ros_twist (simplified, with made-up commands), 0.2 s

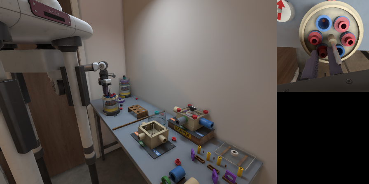R 570 -84 174, 0 0 -100, -55 -84 0, 20. Base. Camera -359 -486 491, 94 13 -31, 13 -99 -2

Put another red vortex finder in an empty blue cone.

twist: {linear: {x: -0.033, y: -0.030, z: 0.072}, angular: {x: 0.00, y: 0.00, z: 0.04}}
gripper: {position: 0.020}
cmd_vel: {linear: {x: 0.000, y: 0.000}, angular: {z: 0.00}}
